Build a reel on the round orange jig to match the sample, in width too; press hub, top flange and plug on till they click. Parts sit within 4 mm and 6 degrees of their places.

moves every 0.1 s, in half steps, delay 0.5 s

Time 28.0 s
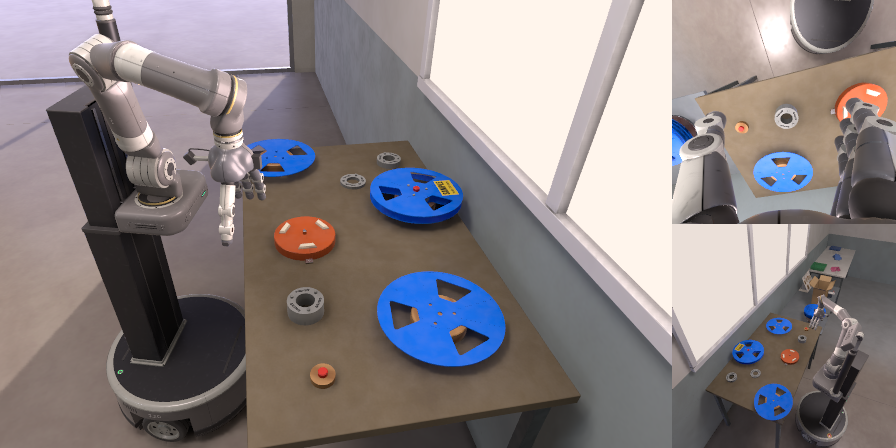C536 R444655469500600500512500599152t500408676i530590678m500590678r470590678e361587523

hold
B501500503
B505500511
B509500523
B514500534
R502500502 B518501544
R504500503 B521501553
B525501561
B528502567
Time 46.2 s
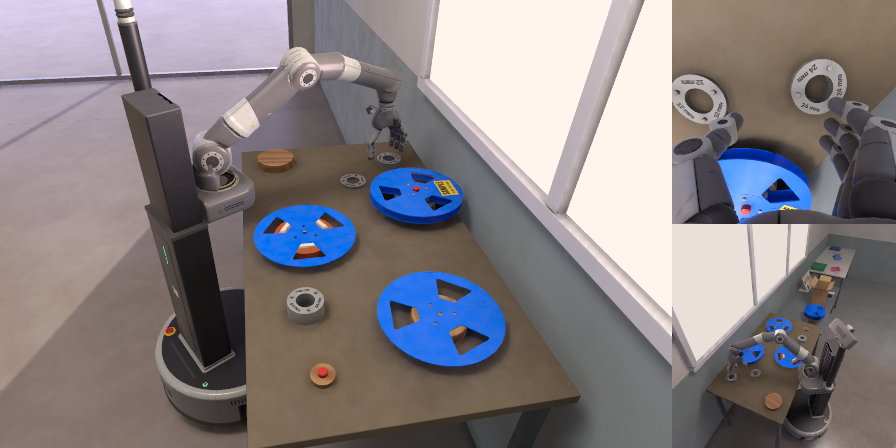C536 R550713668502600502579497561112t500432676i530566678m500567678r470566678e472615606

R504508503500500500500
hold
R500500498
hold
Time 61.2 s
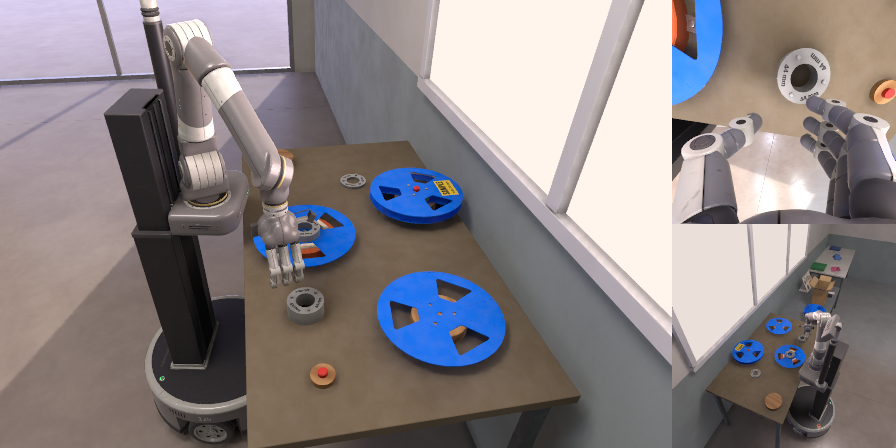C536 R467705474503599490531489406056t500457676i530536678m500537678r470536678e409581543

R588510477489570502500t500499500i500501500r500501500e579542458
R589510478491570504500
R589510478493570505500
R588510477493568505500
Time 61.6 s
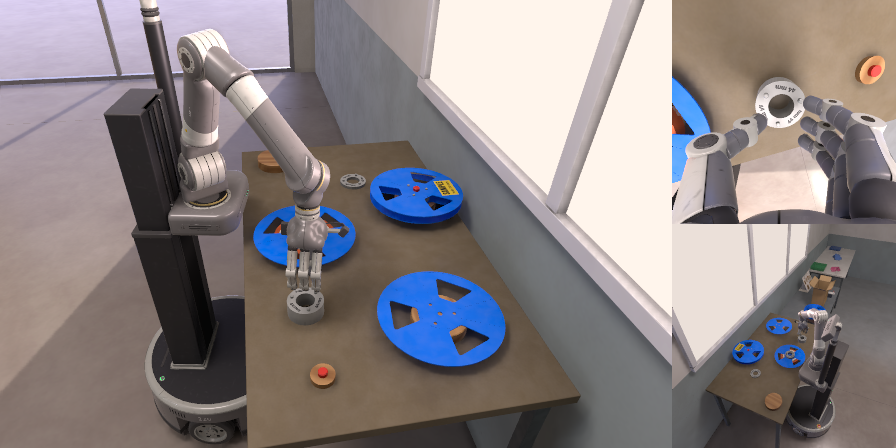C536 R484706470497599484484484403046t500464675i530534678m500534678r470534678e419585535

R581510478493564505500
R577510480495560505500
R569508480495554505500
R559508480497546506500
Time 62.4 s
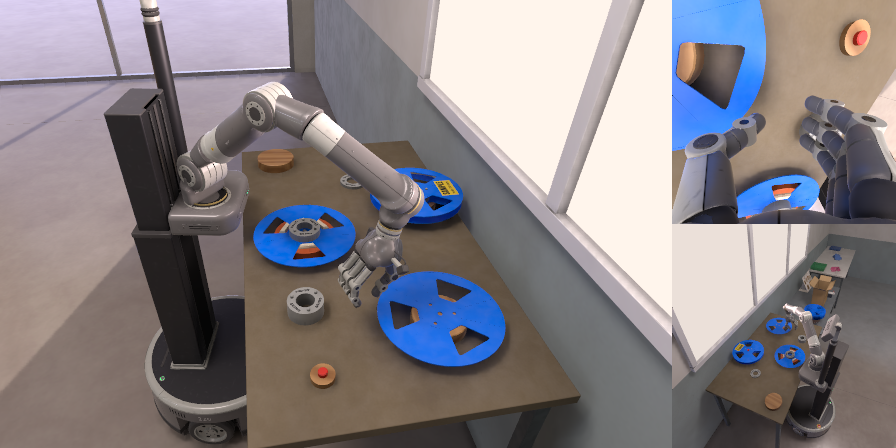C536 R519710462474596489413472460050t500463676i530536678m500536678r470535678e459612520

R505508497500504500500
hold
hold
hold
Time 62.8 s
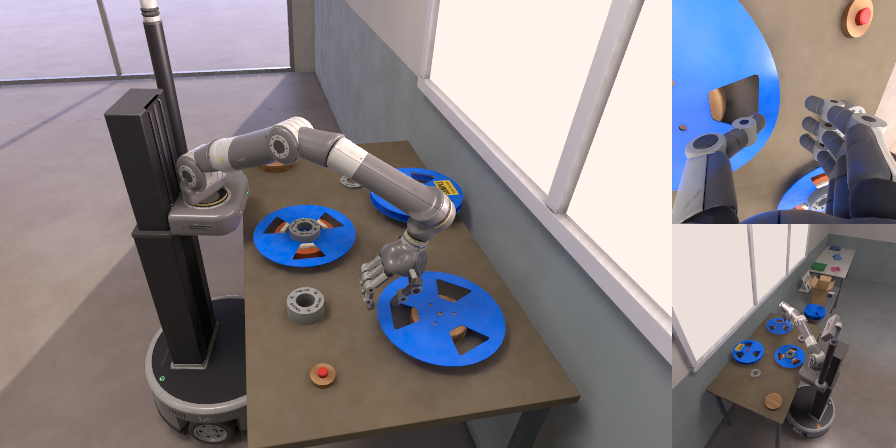C536 R532713459467595498406467493050t500463676i530536678m500536678r470535678e472632515

hold
hold
R498524498
R498548498
R500554498
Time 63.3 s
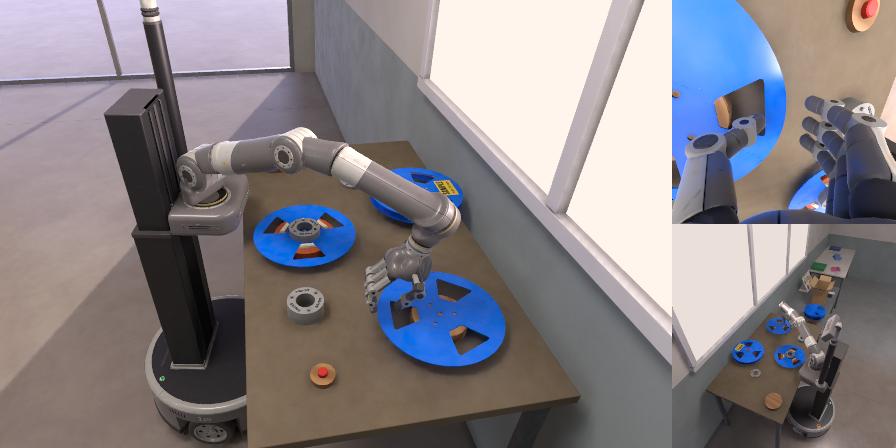C536 R534715458467594499406467497050t500463676i530536678m500536678r470535678e475638513

R500542500500502498500
R498526502
hold
hold
hold
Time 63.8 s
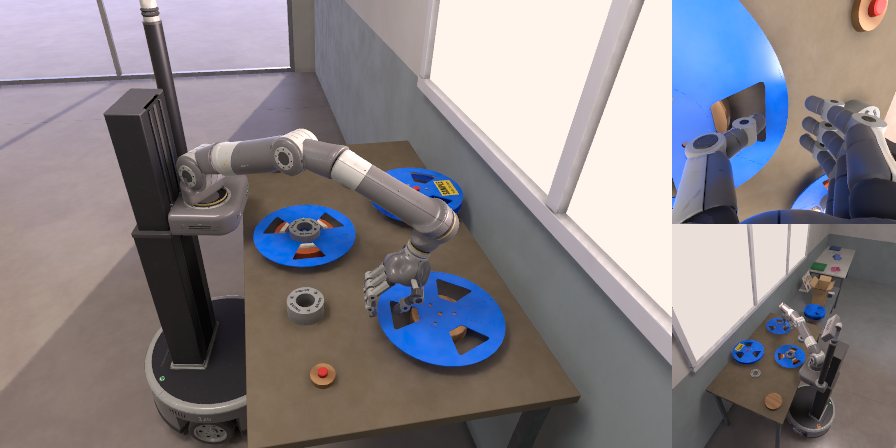C536 R533718458467594499406467497050t500463676i530536678m500536678r470535678e475639513

hold
hold
hold
Rt500508500i500491500m500492500r500491500
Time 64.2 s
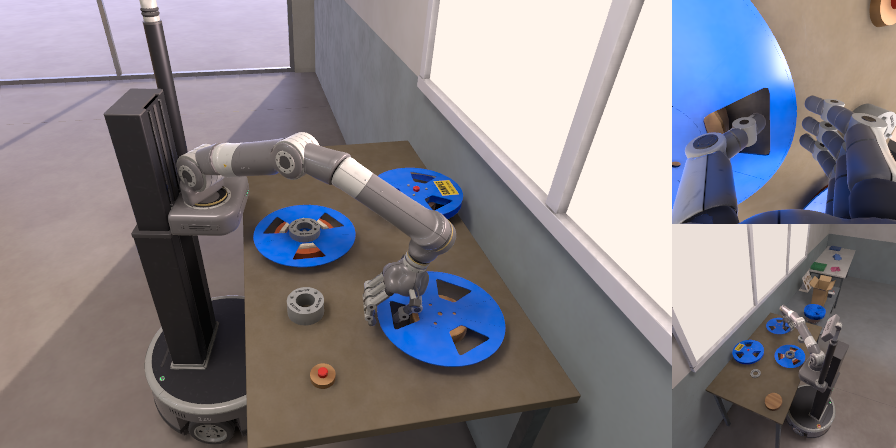C536 R533726458468595499405468497050t500463676i530536678m500536678r470535678e475641512

Rt500512500i500488500m500489500r500488500
Rt500512500i500488500m500489500r500489500
Rt500503499i500499499m500499500r500499499
Rt500505498i500498499m500498499r500498499
Rt500510496i500496498m500495498r500496498
Rt500511497i500494499m500493499r500494499
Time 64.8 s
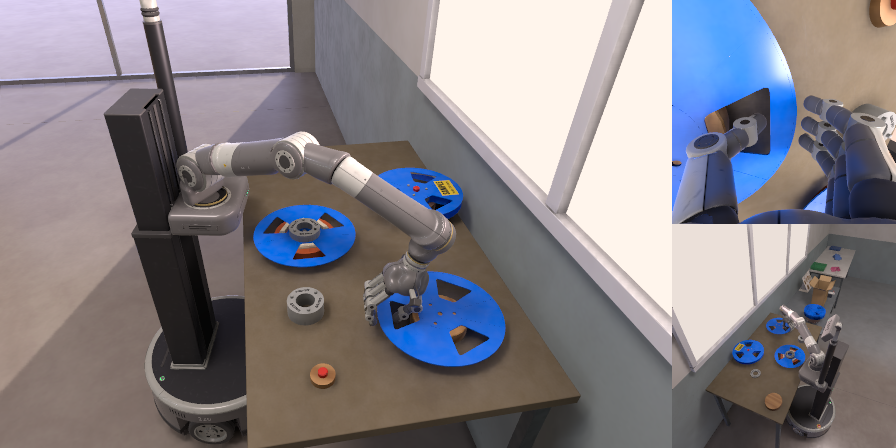C536 R533726458468595499405468497043t500466676i530532678m500532678r470531678e475641512

Rt500511497m500493499
Ri500495499r500495499
Rt500511497m500492498r500494499
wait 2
R500476500500498500500
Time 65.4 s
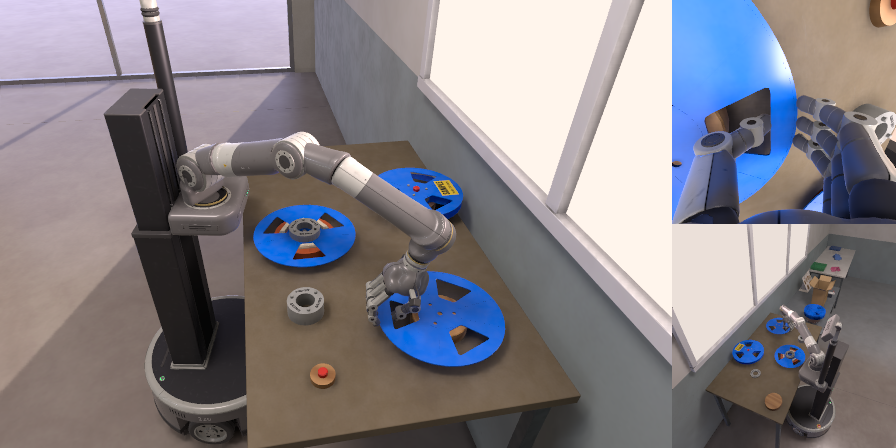C536 R533726458468595499405468497030t500473675i530524677m500527677r470525677e475641512

R495454505500494500500e487470504
R482446521500482498500
R467452537500468500500
R458466549500460500500
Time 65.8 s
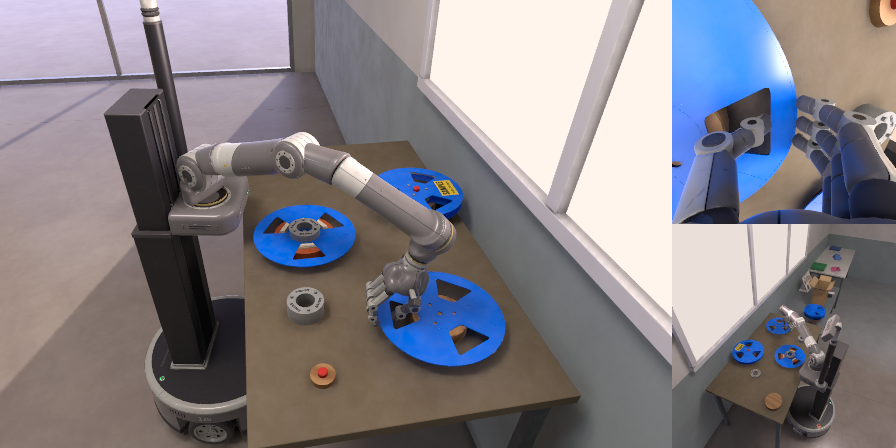C536 R533726458468595499405468497029t500473675i530524678m500526678r470524678e475641512

R453482554500456500500
R449488558500452500500
R446488561500448500500
R441488566502444500500
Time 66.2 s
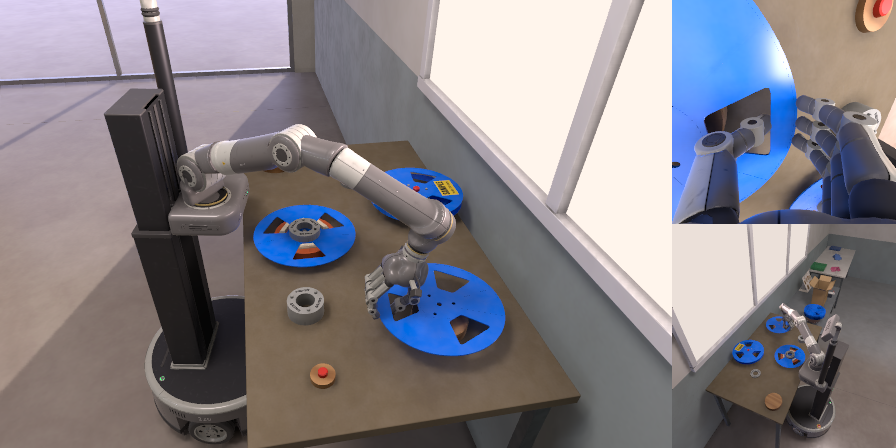C536 R531719460468595497406468491029t500473675i530524678m500526678r470523678e472633514

R439488566502444500500
R439488566500444500500
R439490566500444500500e417442540
R439490566502444500500
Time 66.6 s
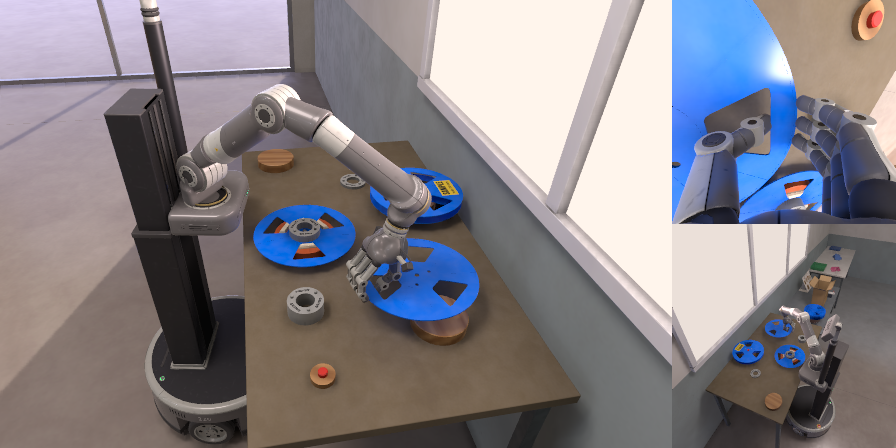C536 R521714471471595486414467460029t500473675i530524678m500526678r470523678e461611524

R437490564502444500500
R439490566502444500500
R439488566502444502500
R440494562502446502500
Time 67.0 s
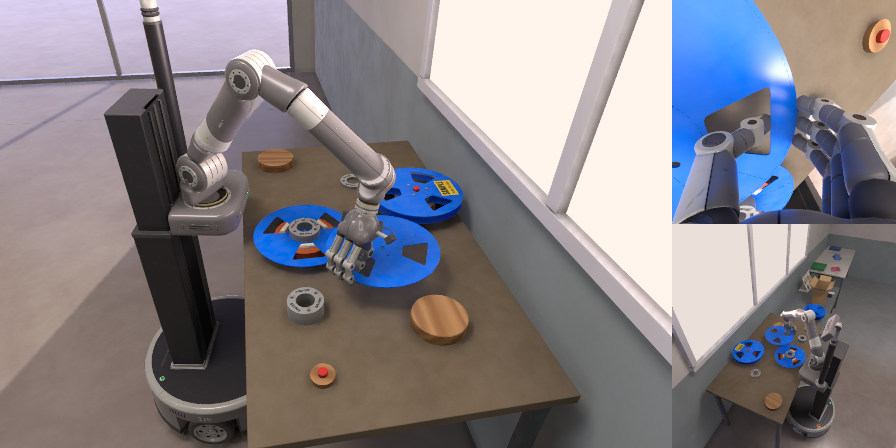C536 R508711484479594475439467428029t500473675i530524678m500526678r470523678e445595535

R445506557502450500500
R455518545504462501500
R475530526504478501500
R492532511502492500500
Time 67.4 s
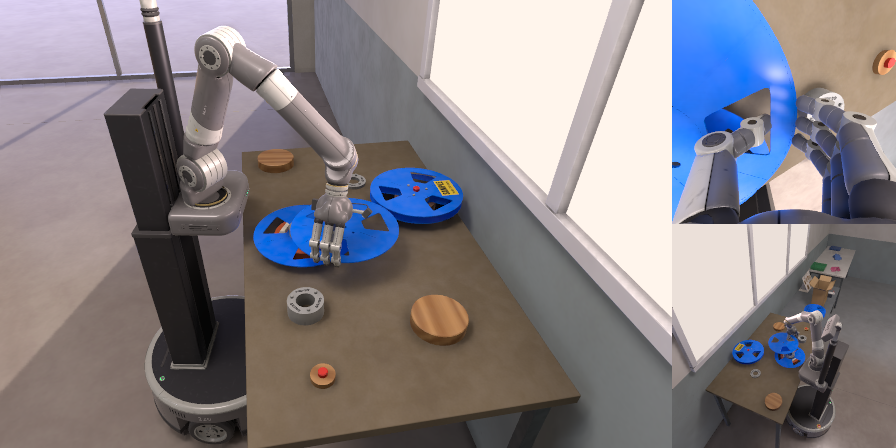C536 R496710497491594468471467410029t500473675i530524678m500526678r470523678e425584545

R498520502
hold
R500498500502500500500
hold
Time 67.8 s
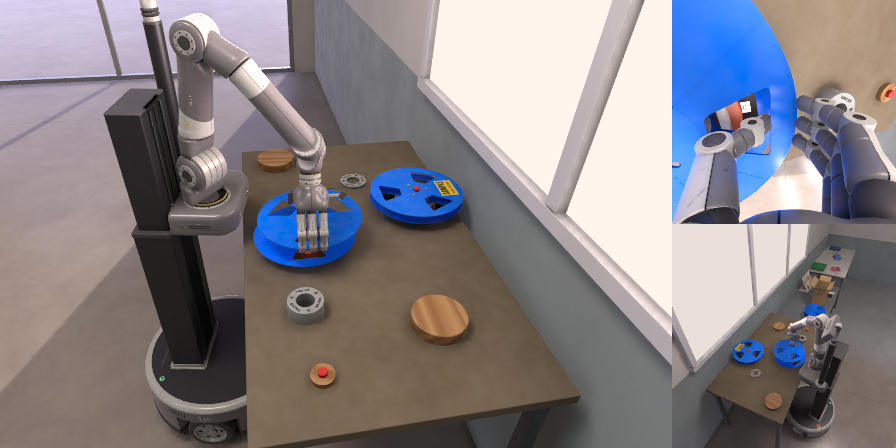C536 R483711511504594467512467406029t500473675i530524678m500526678r470523678e409580555

hold
hold
hold
R498510498498500502500
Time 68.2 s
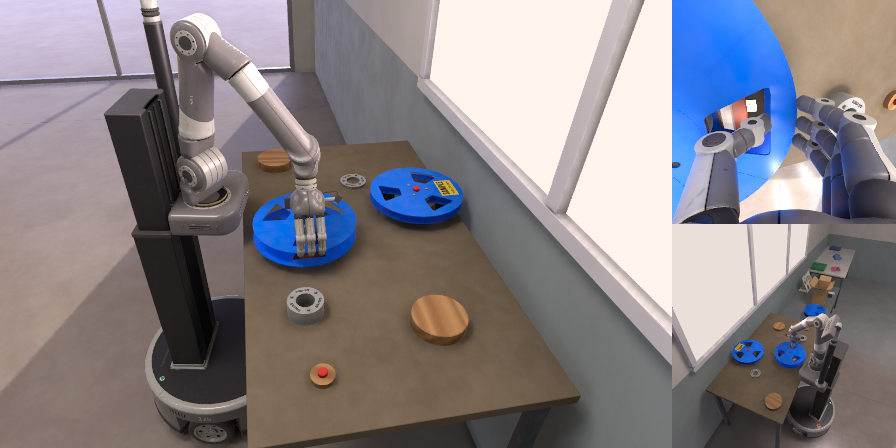C536 R482715512505594467515467407029t500473675i530524678m500526678r470523678e411580555

R496520497495500503500
R498520500
R500514500
R498508500500500500500
hold
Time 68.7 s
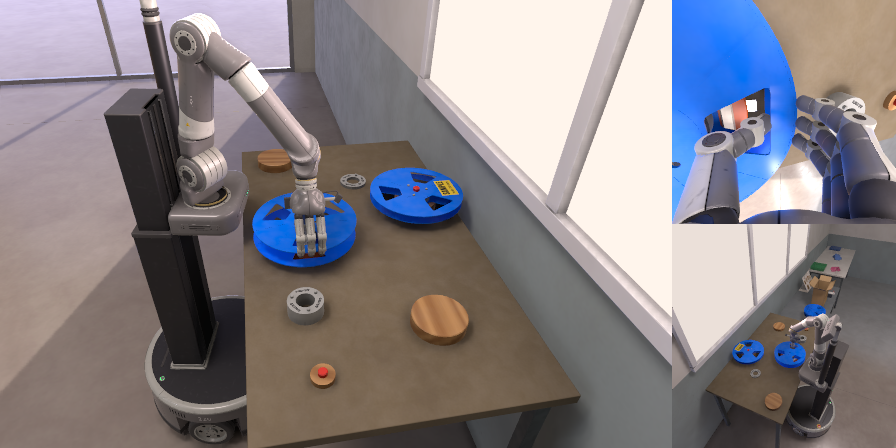C536 R482715512505595468515467407029t500473675i530524678m500526678r470523678e411580555

hold
hold
R500500500500500500500t500505499i500497499m500496499r500497499
Rt500501500i500499500m500499500r500499500
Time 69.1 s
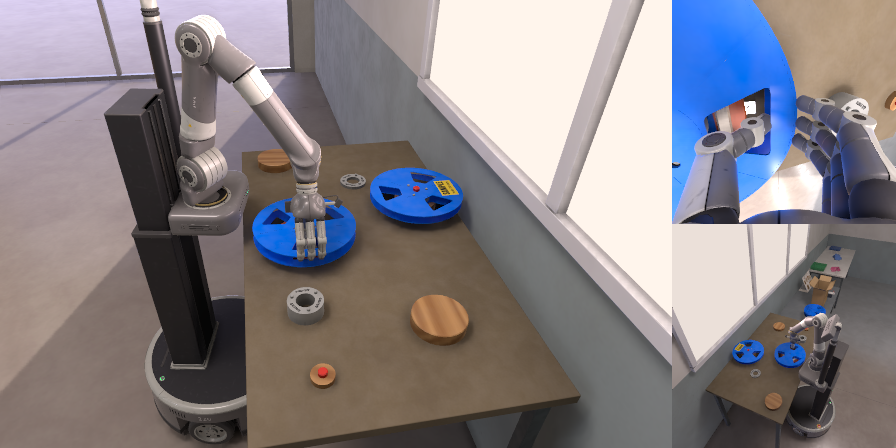C536 R482719512504594466516465408029t500473675i530524678m500526678r470523678e414581553

Rt500499500i500502500m500502500r500502500
Rt500498500i500503500m500503500r500503500
Rt500497500i500504500m500504500r500504500
Rt500495500i500505500m500505500r500506500
Rt500495499i500505500m500503500
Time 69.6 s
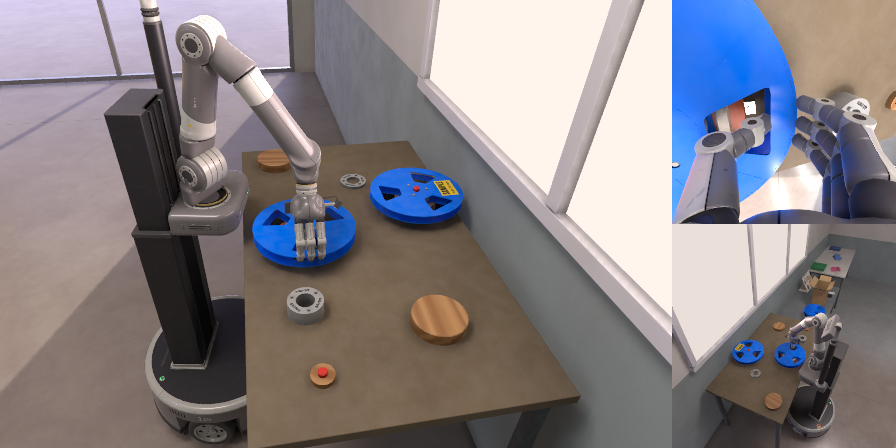C536 R481719512504594465516465408029t500473675i530524678m500526678r470523678e415581553

Rt500495499m500501500r500504500
Rt500498500
hold
Rt500501500
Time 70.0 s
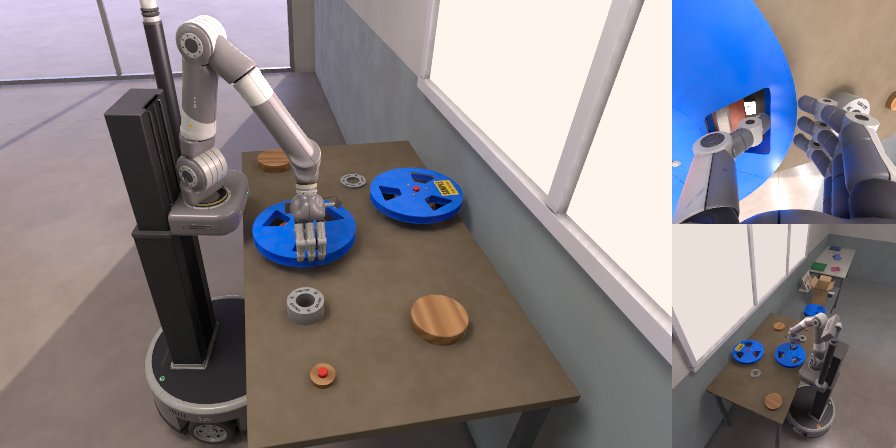C536 R481719512504594465516465408036t500470676i530527678m500530678r470527678e415581553

Rt500501500
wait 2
R499482508
R499464518
R495462536506500501500
R493472552512500502500
R491482572520500504500
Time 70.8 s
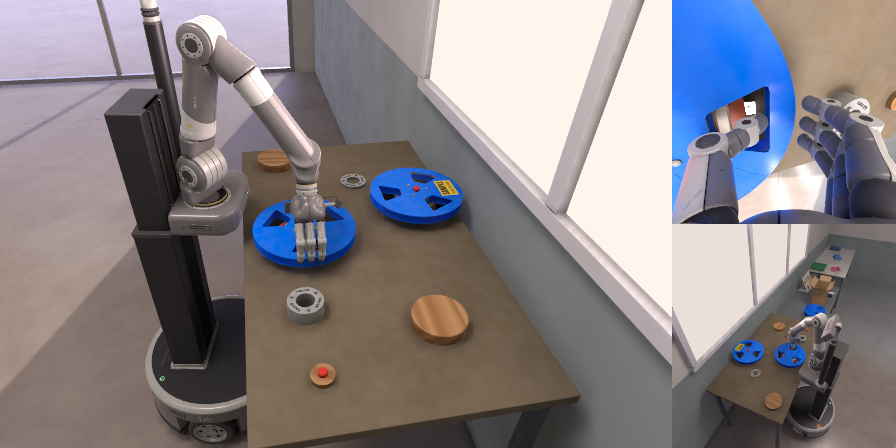C536 R481719512504594465516465408042t500466676i530531678m500532678r470532678e415581553

R485486591528500503500
R485488603532500504500
R485488605532500504500
R485490601530500503500
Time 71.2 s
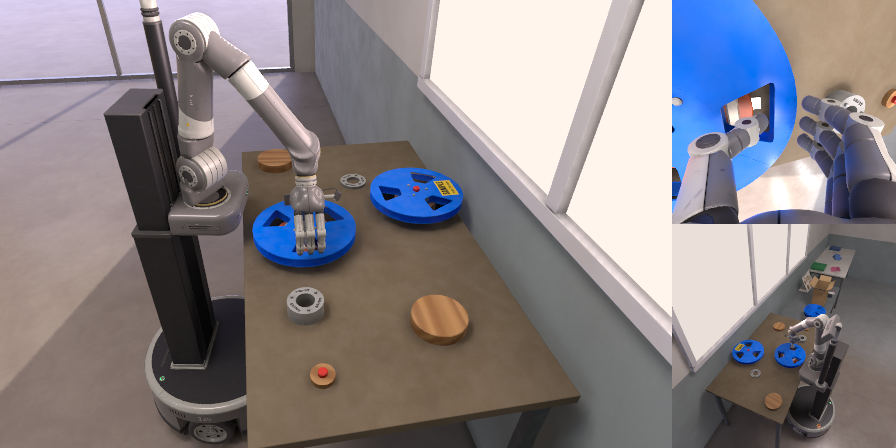C536 R481713516504594467516466407042t500466676i530531678m500532678r470532678e409580556

R485492593530500503500
R489506571524500504500
R493520548516500503500
R498530524510500502500
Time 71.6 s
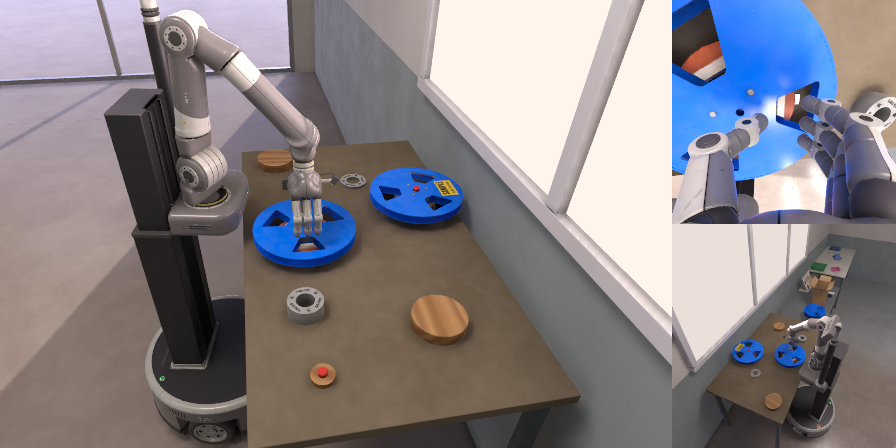C536 R478710535502599484517483403042t500466676i530532678m500532678r470532678e401579561

R499534508
R500530500
R500524500
R500520500
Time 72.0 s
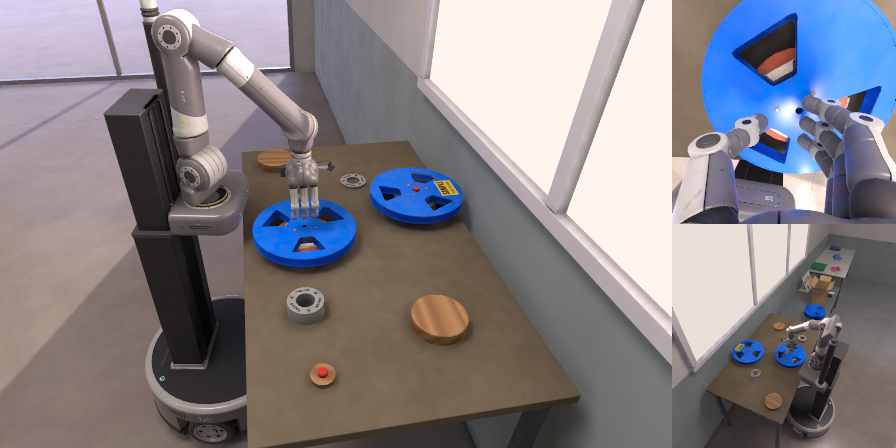C536 R474709555499600502517502401042t500466676i530532678m500532678r470532678e397579563

R500524502i500501501
Rm500502501
R499518504504500501500i500503502m500503502
R499504504r500503502
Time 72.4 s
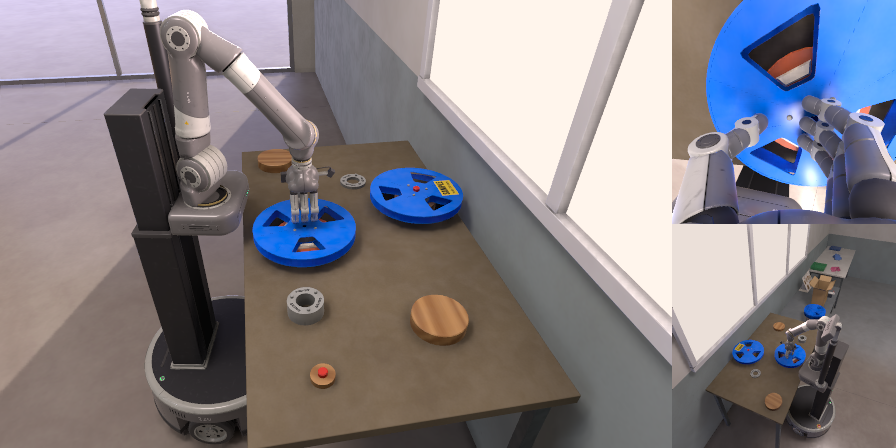C536 R474715558498600506517507402042t500466676i530532678m500532678r470532678e403579560

R499486504i500504502m500504502
R500464502m500503502r500503502
R500446500i500501500m500501500r500500501
R498450500i500499499m500499499r500499499
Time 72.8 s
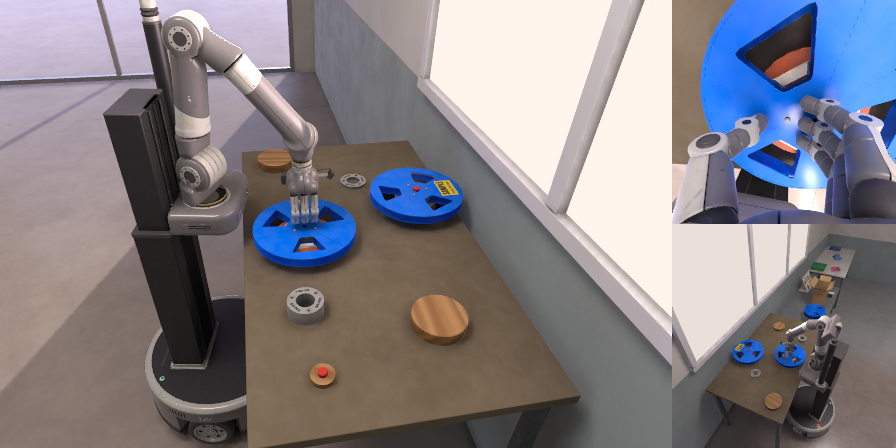C536 R474717558499600505517505402040t500466676i530529677m500529677r470530677e404579560

R500464498
R502482498i500499500r500499499
hold
R500500500
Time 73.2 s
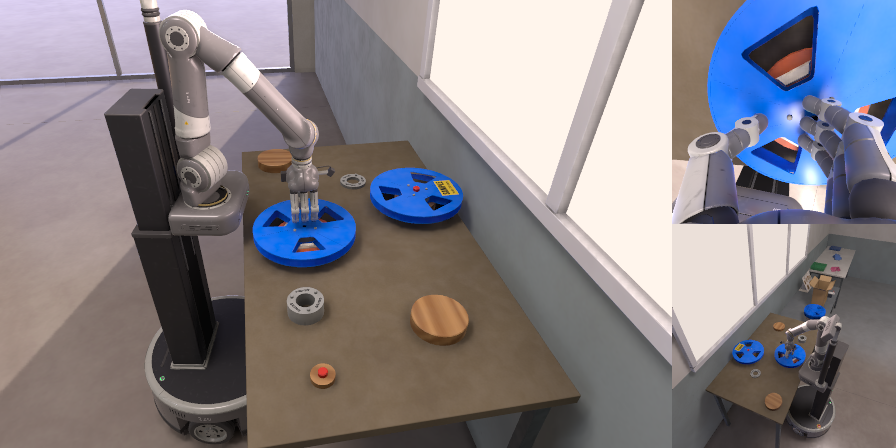C536 R474713558499600506517506402043t500466676i530533679m500533679r470533679e400579562

hold
Ri500501500r500501500
Rt500492503i500513503m500508503r500514503
Rt500472506i500540504m500527505r500543503
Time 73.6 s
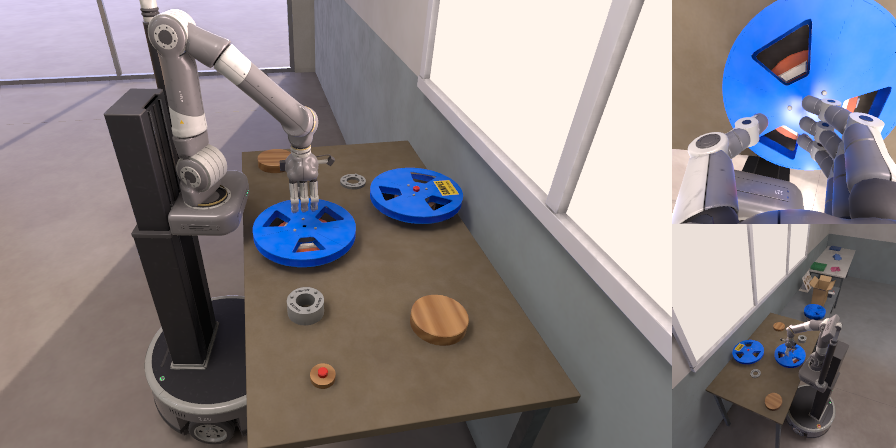C536 R474705558499600507517507402042t500466676i530532678m500532678r470532678e394580564

Rt500454504i500574490m500544503r500565495
Rt500451498i500570482m500544498r500568483
Rt500464495m500534495r500551477
Rt500481495
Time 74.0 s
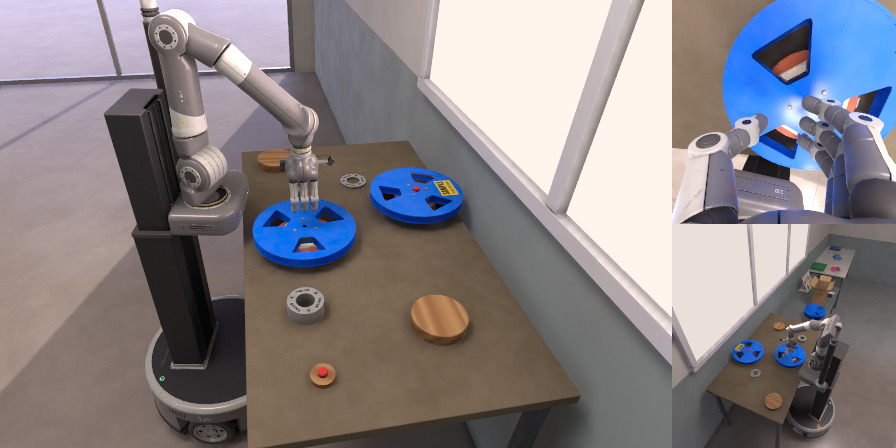C536 R474704558499600507517507402042t500466676i530532678m500532678r470532678e394579564

Rt500491497i500514489r500514489
Rt500496498i500510492
R501500496t500502499m500497500r500504497
R502502476t500511499m500489500
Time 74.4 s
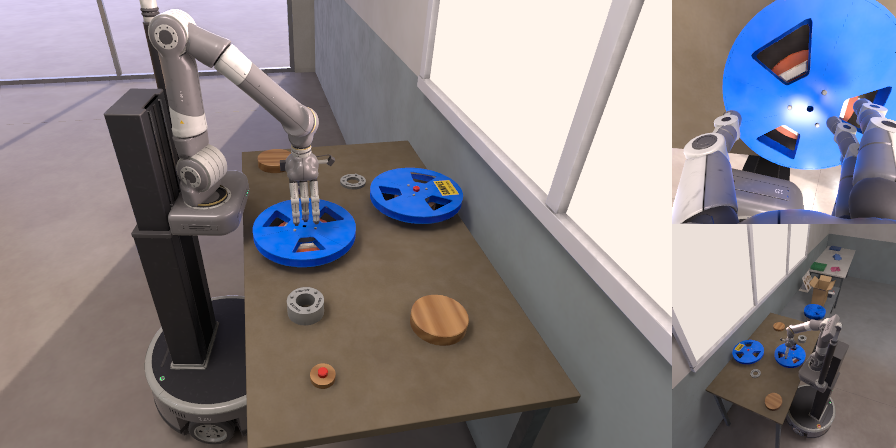C536 R474705558499600507517507402133t500421680i530606670m500578681r470603672e394579564

R505504450m500489499
R510504423t500509499m500490499
R514504403498498500500t500508499m500490499
R514506391t500507500m500488500
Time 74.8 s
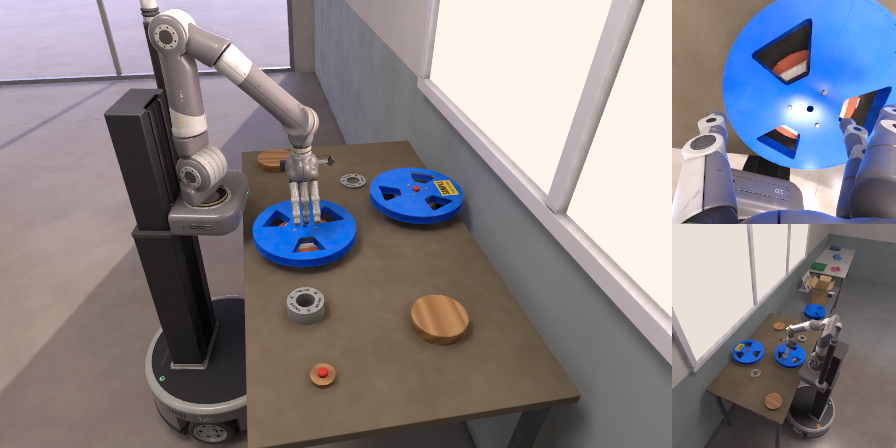C536 R474705558499600507517507402152t500408677i530624658m500590678r470623658e394579564

R513506386t500507500m500488500
R513506384496500499500t500507500m500487500
R515506385496498499500t500507499m500488500
R515506387496498499500t500508499m500488500
